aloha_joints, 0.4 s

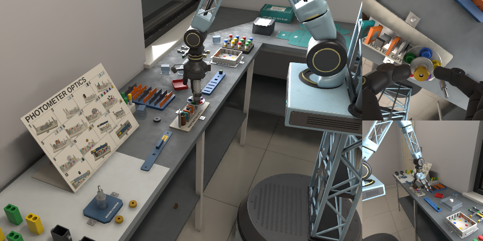R joints 4 28 2 129 -2 23 67, 551 -25 67, 0 0 -100, 36 -93 0, 36, tips 0 -31 157, 30 115 164, 0 28 160, -30 115 165. Torso joints 493. Base. Camera 255 1297 888, 22 -79 -58, -97 -25 -1
[0.076, 0.493, 0.027, 2.254, -0.032, 0.394, 1.178, 0.24, 0.000, -0.031, 0.157, 0.030, 0.115, 0.164, 0.000, 0.028, 0.160, -0.030, 0.115, 0.165, 0.493, 0.000, 0.000, 0.000]

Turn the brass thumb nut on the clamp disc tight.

[0.108, 0.489, 0.067, 2.258, -0.081, 0.396, 1.061, 0.22, 0.000, -0.030, 0.158, 0.030, 0.124, 0.157, 0.000, 0.028, 0.160, -0.030, 0.124, 0.158, 0.493, 0.000, 0.000, 0.000]
